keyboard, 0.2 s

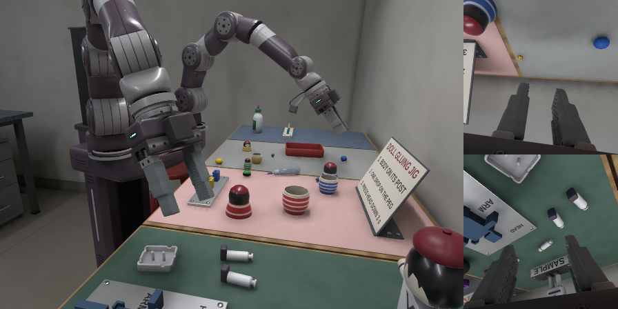R -61 196 405, 36 88 -31, 65 0 76, 57. L 333 198 899, 56 78 -28, 45 0 89, 29. Base. Camera 324, 0 30 95, 100 -1 0

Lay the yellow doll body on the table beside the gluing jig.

L> d6 f9 s8 i1 e3 j1 x2
